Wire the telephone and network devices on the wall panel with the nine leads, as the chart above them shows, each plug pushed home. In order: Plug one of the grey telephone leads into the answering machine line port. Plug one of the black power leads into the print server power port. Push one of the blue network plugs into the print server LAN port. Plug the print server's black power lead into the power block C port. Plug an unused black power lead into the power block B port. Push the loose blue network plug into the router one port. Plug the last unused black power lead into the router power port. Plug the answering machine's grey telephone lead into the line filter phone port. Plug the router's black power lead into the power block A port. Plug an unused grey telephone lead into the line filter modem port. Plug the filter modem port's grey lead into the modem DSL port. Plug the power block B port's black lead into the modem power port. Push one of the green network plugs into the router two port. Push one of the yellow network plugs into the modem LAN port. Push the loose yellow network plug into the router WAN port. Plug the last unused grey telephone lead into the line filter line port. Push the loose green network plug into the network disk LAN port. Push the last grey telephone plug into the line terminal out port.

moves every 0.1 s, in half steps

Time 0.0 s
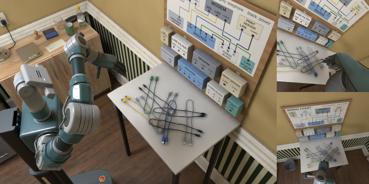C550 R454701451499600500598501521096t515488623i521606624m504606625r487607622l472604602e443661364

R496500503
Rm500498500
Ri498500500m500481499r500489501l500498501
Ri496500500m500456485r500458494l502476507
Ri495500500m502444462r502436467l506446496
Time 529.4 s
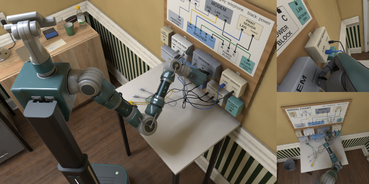C550 R575749486565552556558513420000t516537624i516556626m507545562r490543556l478541551e487757418

hold
R501494503e507492499
R503494504e509492500
hold
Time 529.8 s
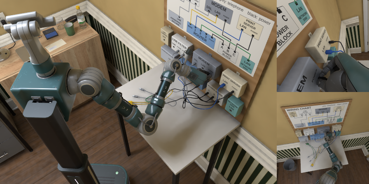C550 R575748486565552555558513420000t516537624i516556626m507545562r490543556l478541551e488756418

hold
hold
R505494504
R507494508
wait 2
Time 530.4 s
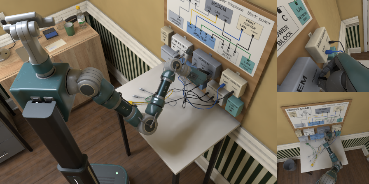C550 R575748486564553555558513420000t515537624i516556626m507545562r490543556l478541551e488756418

hold
R509494509
R510494511
hold
hold
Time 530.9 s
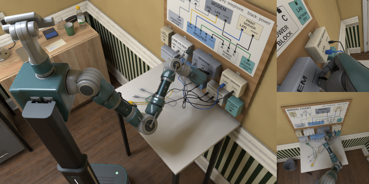C550 R575748486564553555558514419000t515537624i516556626m507545562r490543556l478541551e488756419

R502496505t504531485i507469483
R496498500t502523491i504477490
R495498497t501508497i502492497
R494498499t500499500i500501500
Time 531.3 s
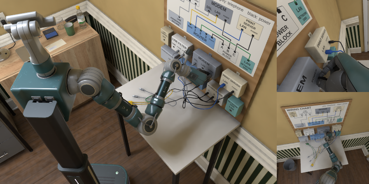C550 R575749486565552556558513420000t516537625i516557626m507545562r490543556l478541551e487756418

hold
Rt499498500i499501500
Rt500498500i500501500
Rt500495499i499504499m500500502r500499501l500499501
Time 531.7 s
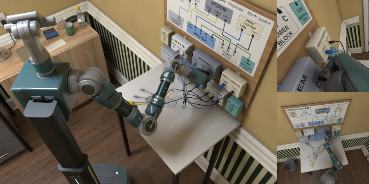C550 R575748486565552556558513420003t515534625i516560626m507545562r490543556l478541551e487757418

Rt500496500i499504499r500497503l501498503
Rt500498500m500499507r500498506l500498505
Ri500501500m500497506r500499504l500499503
Rm500499507r500500503l500500502
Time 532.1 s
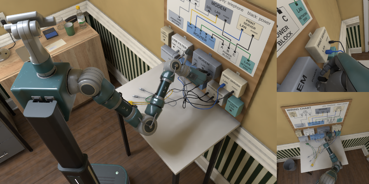C550 R575748486565552556559513420008t515531624i515564625m507544567r490540560l478539555e487757418

R493500497i500499500m499501504r500500502l501500502
R489500495m499501504
R488500492r500500502
R488500492m500500502r500500502l500500502
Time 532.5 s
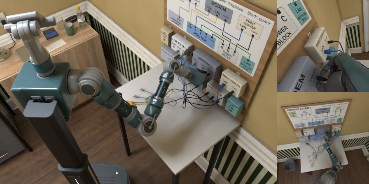C550 R574749486565552556559513420007t515531625i515563626m506544573r490540563l479539557e486757417

Rm500500501r500500502
Rr500500502l500500502
hold
Rt500505500i501495500r500500501
R496498498
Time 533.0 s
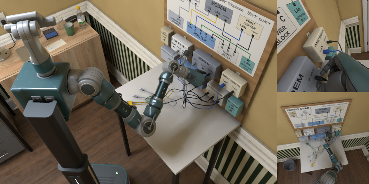C550 R573749485565552556558513420006t515532625i515562626m506544574r490540566l478539559e486757417

Rt500505500i501494500
Rt500505500i500496500
Rt500505498i500495498
Rt501513495i502487495m500500498r500501498l501500498
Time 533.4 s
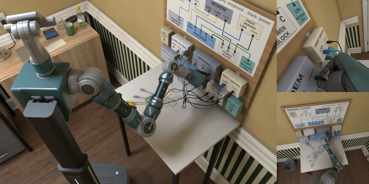C550 R573749485565552556558513420000t515536625i516559626m506544574r490540566l478539559e486757416

Rt502520491i504479490m500500497r500500497
Rt502522491i504478490l501500497
Rm500500497r500500497
Rm500500497r500500497l501500497
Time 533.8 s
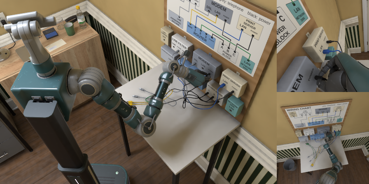C550 R573749485565552556558513420000t516537624i518557625m506544571r490540563l479539557e486758417

Rm500500497
Rm500500497r500500497l500500498
Rm500500497l500500498
hold
Rt503521491m500500497r500501498l500501498
hold
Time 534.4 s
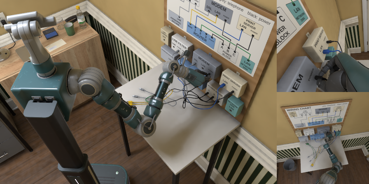C550 R573749485565552556558513420000t516537624i518557625m506544566r490540559l479540553e486758417

hold
R496496500m500501498r500501498l500501499
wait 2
R497496501t503524490i503474488r499502499l500501499
Rt504529486i504469484
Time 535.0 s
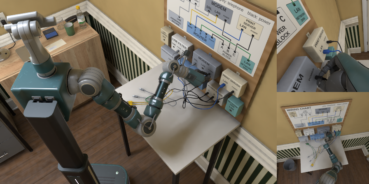C550 R573749485565552556558513420000t516538624i517557625m506545563r490542556l478542551e486757417

R499496502t504530485i505469483
R499498502
R498498504
hold
hold
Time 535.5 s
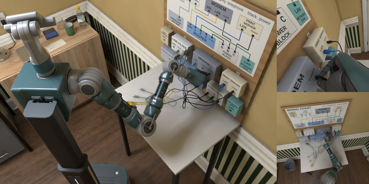C550 R573749485565552556558513420000t515538624i516557625m506545563r490543556l478542551e486757417

R504500502
R505500503
R505500503
hold
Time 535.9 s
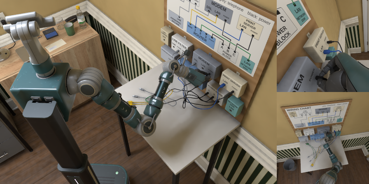C550 R573749485565552556558513420000t515538623i516557625m506545563r490543556l478542551e486757417

hold
hold
R496500500e503496493
R491498496
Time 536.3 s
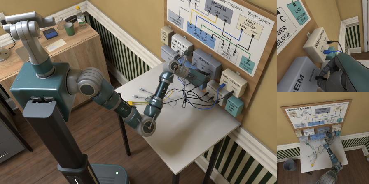C550 R573749485565552556558513420000t515538623i516557625m506545563r490543556l478542551e486757417

R491498496
R489496495
hold
hold
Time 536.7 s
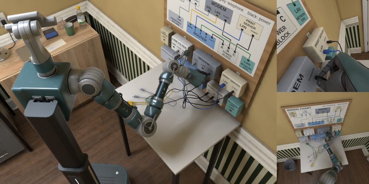C550 R573749485565552556558513420000t516538624i516557625m506545563r490543556l478542551e486757416

R496496498
R501496503
R505496504
R508496506
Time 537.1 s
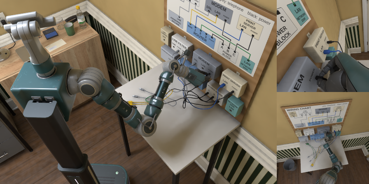C550 R573748485565552556558513420000t515538624i516557625m506545563r490543556l478542551e486757417

hold
R506500505
hold
hold
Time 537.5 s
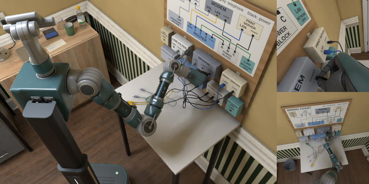C550 R574748485565552556558513420000t514538623i516557625m506545563r490543556l478542551e487757417

R497498501
R495498497
R494498499
R494498499
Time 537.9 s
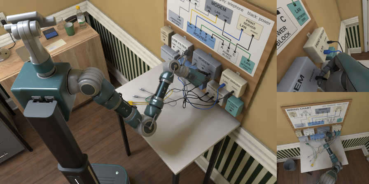C550 R574749485565552556558513420000t515538623i516557625m506545563r490543556l478542551e486757417

hold
hold
Rt503516494i503483493
Rt499500500i500499500
Rt500499500i500501500
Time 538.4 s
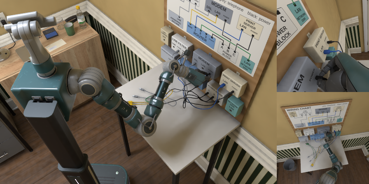C550 R573748485565552556558513420000t515537624i516558625m506545563r490543556l478542551e486757417

Rt500498500i500501500
Rt500498499i500501499
Rt500497500i500501500
Rt500495500i499504499m500499504r500498504l500499503
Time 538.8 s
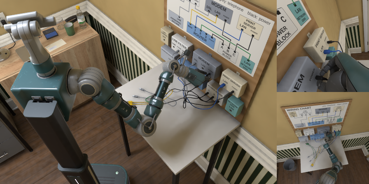C550 R573748486565552556559513420004t514534623i516561626m506545563r490543556l478542551e486757417

Ri499504500r500499504
Rt501497501m500499508r500498507l501498506
Ri500500501m500500505r500500504l501499503
R490496493t500499501i500499500r500500504
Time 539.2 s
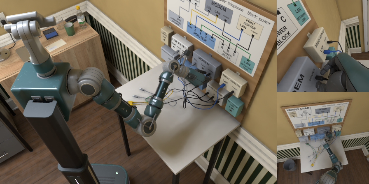C550 R573748485565552556559513420009t515530624i515565626m506543570r490541562l478540556e486757417

R475490484m500500502r500500502l500500502
R454480472500498500500m500500502r500500502e484504468
R436472461497492501500m500500502r500500502e479504455
R424470455496488503500m500500502l501500502e470504446
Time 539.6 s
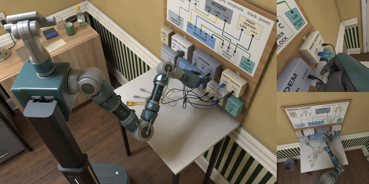C550 R563744479562553557561513422009t515530625i515564625m506543572r490541565l478540558e483758411

R413468455494484504500m500500502r500499501e465504444
R404470468494480504500t500506500i500495500m500500502r500499501l501499502e467502449
R398476492492478503500l500499501e476502462
R400488524492476503500t500506500i500495500e488500483
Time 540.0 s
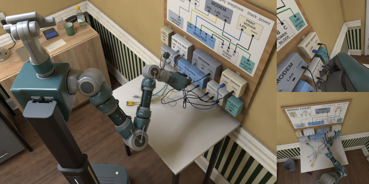C550 R543739475553557563571511431002t515535625i516560626m506543574r490540566l479539560e476759401

R411500553491474505500t500506500i500494500e505498504
R425514575489472504500t500506500i501495500e517496519
R438526586489472504500t500506500i501494500e521498525
R450540587489470504500t500504499i501495499e519498526
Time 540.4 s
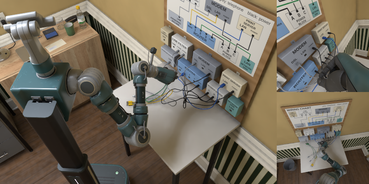C550 R528743490538563567583508445000t515541625i516554626m506543574r490540566l478539560e478758403

R461550588490470502500t501510497i501491497m500500499r500500499l501500499e518498524
R471558586488470501500t502521491i503480491m500500497r500500497l501500497e516498523
R478564585488470501500t503524489i504478489e516498523
R483568583488468501500t502514494i502486494m500500497r500500497l501501497e516498523
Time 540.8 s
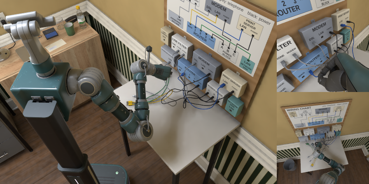C550 R522756508523569568593505463000t514544624i518552625m506543571r490540563l479539557e482758409

R488572583489470499500t501504498i499496498m500500497r500500497l501501497e517496526
R492572582491472500500t501502499i500498499m500500497e516496532
R497572582492472498500t501502499m500500497r500500497l500500498e518496537
R508570581492472498500r500501498l500501499e520496542
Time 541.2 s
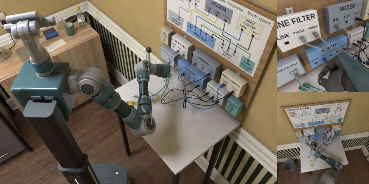C550 R520772525510574566598503483000t514542624i517553625m506544568r490540560l479540554e485758416

R521570578492474498500e520492547
R538568569493478497500r500501500e521488545
R551570555493480497500l500500501
R548572538495482497500m500500501
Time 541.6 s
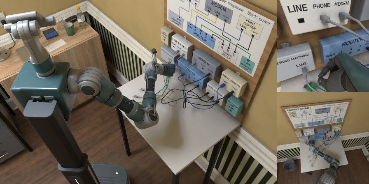C550 R528787539501578562600500498000t514542624i517553625m506543567r490541560l479541554e489756426

R528576520496486498500
R507570508498492499500
R498556504501496498500e489510510
R497536501
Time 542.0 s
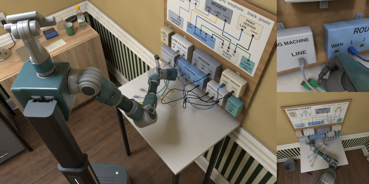C550 R530800541498579562600500504000t514542624i517553625m506543568r490541560l478541555e488757429

R498516499500500500500
hold
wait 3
R499498497
R501500498
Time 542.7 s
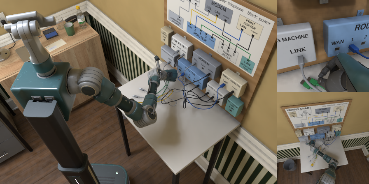C550 R530802541498579561600500504000t514542624i517553625m506543568r490541560l478541555e488757430

hold
R499498497
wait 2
Rt501502499i500499500r500500501
Rt501497499i500503500m500500503r500500502l501499502
Rt501491500i499507500m500500505r500500503l501498503
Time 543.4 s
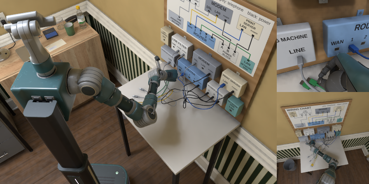C550 R531802541498579561600500504000t515541623i517555625m506543570r490541561l479540556e488757429

Rt500490500i498508500m500500506r500500504
Rt500492501i499506501r500500502l500499502
Rt500497501r500500502l500500502
R497506496i499501500r500500502
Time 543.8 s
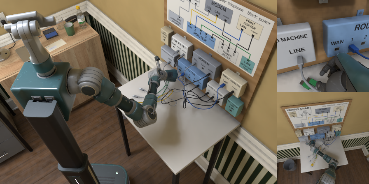C550 R531802541498579561600500504006t515532624i516562626m506543575r490541564l479539558e488757429

R496520489500502500500i499500500
R494530489500504500500r500499501
R496528494
R498520499t500501500
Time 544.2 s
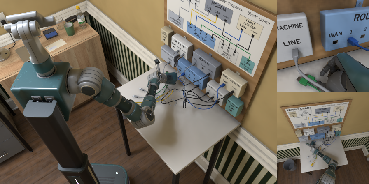C550 R530808540499579561600500502006t515532624i515562626m506543575r490540566l479539559e485759429

R498516499
R496512498
R497508496
R499504497
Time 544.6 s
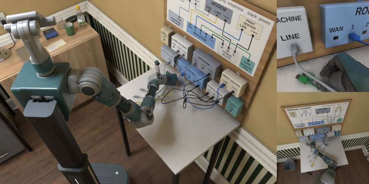C550 R530810540499579561600500502005t515533624i515562626m506543575r490540566l479539559e484760430

hold
hold
R493500501i500499499
R487500505
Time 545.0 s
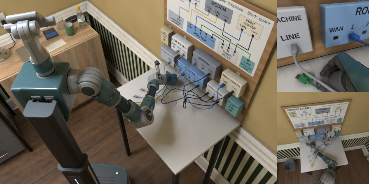C550 R530810540499579561600500502003t516534624i515561626m506543575r490540566l479539559e484760430

R481500507
R483498508
R489498510
R498498514t499498500
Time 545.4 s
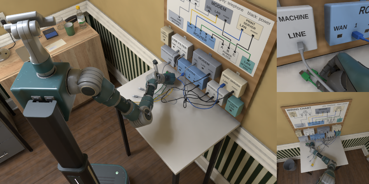C550 R527810542499579561600500502003t515534624i516560625m506544575r490540566l479539559e482761432

R503500517
R504500515t499499500
R502498514e508494517
R502498514
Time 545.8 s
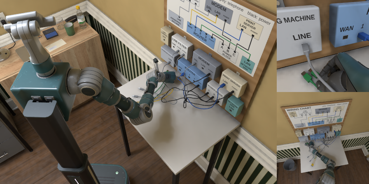C550 R528810546498579561600500502004t515533624i516560625m506544575r490540566l479539559e483761435

hold
R499500502
hold
hold
R498498499t498492500i499507500
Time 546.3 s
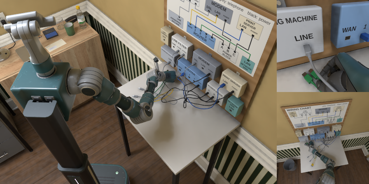C550 R529810547499579561600500502004t515533624i516560625m506544575r490540566l479539559e483761437

R498494499t498491500
R496484498t499490500
R496472498500502500500t500495500
R497462501500510500500t501501500
